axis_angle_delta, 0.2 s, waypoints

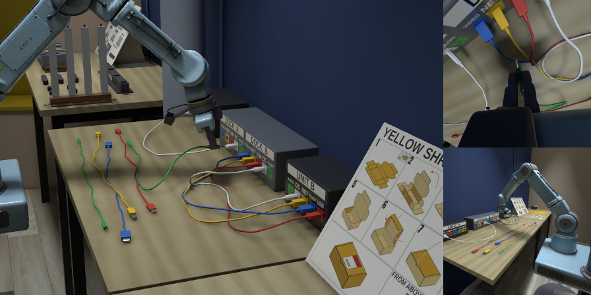R 642 -138 91, 26 -9 -96, -33 -94 0, 8. Base. Camera 125 -1620 608, 32 89 -32, 94 -34 0

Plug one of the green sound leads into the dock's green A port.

position: 3.3 6.2 -2.0; rotation: 0.00 0.01 1.00 15.2; gripper: 0.0
base: 0.0 -0.1 0.0
